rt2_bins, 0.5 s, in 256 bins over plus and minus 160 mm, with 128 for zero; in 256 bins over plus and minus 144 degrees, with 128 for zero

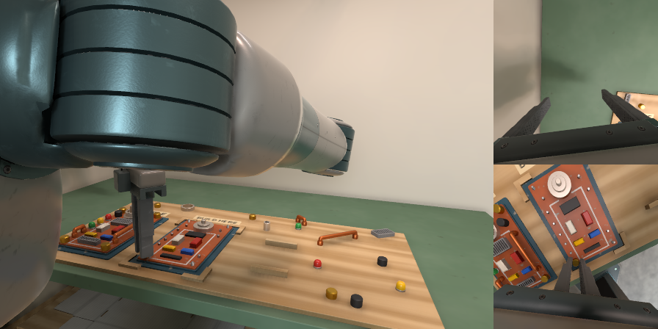R 418 -62 37, 0 0 -100, -72 -69 0, 17. L 804 276 112, 0 0 -100, 8 -100 0, 128. Base. Camera -135 -332 328, 97 13 -20, 14 -99 3

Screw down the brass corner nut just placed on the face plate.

0 128 128 128 128 128 128 235 128 128 128 128 128 128 0 128 128 128
